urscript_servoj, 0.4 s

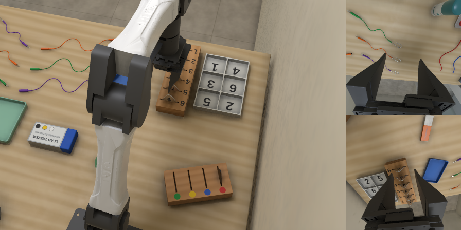R joints 0 30 69 86 88 -2, 401 -296 118, -7 3 -100, -3 100 3, 49. L joints 0 25 76 79 89 0, 397 296 113, -1 -2 -100, 0 100 -2, 75. Camera -87 -493 890, 47 16 -87, 32 -95 0
servoj([0.0037, 0.5181, 1.1974, 1.4961, 1.5444, -0.0289]) # right
rq_move(90) # right
servoj([0.0002, 0.4321, 1.3307, 1.3861, 1.5460, -0.0036]) # left
rq_move(0) # left

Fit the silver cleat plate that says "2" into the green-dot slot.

servoj([0.0760, 0.6494, 1.0185, 1.5336, 1.6500, -0.2733]) # right
rq_move(182) # right
